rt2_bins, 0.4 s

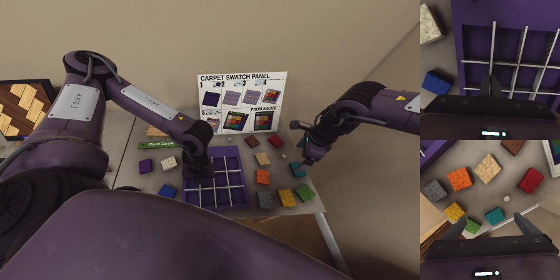R 500 -201 944, 0 0 -100, 100 -4 0, 110. L 295 143 862, 1 1 -100, 42 -91 -1, 3. Base. Head 22 55. Camera 122 28 1436, 54 21 -82, 37 -93 0

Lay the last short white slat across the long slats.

0 128 128 128 128 128 128 0 127 130 123 128 129 135 254 128 128 128 128 128
